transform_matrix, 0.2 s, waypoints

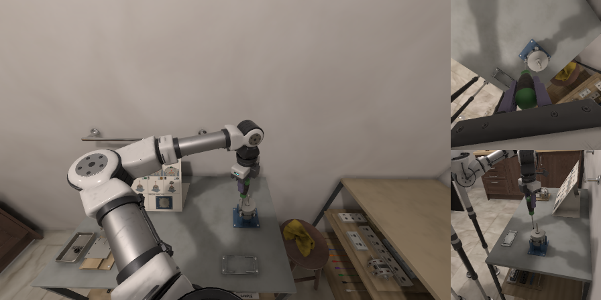R 608 -175 269, 0 0 -100, 63 -78 0, 29. Base. Camera 255 -20 707, 79 -19 -58, -23 -97 0
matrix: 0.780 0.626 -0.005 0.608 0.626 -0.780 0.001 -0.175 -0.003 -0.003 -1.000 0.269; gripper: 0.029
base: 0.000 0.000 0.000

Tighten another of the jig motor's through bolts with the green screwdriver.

matrix: 0.346 0.938 -0.004 0.608 0.938 -0.346 -0.002 -0.176 -0.003 -0.003 -1.000 0.269; gripper: 0.000
